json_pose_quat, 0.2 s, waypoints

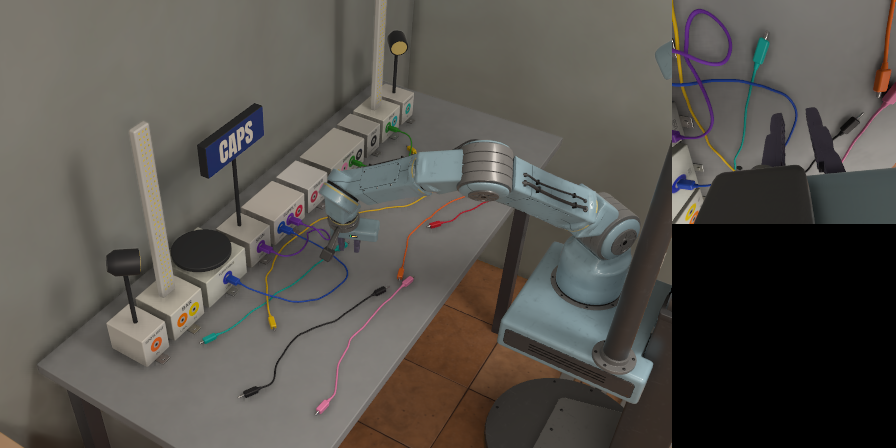R 555 263 75, 9 -21 -97, -93 -38 -1, 23. Base. Camera -167 1444 1286, 41 -65 -64, -84 -54 1
{"arm": {"position": [0.555, 0.263, 0.075], "rotation": [0.062, 0.824, -0.554, 0.097], "gripper": 0.023}, "base": [0.000, 0.000, 0.000]}

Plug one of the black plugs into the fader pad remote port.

{"arm": {"position": [0.531, 0.269, 0.071], "rotation": [0.069, 0.778, -0.617, 0.092]}, "base": [0.000, 0.000, -0.001]}
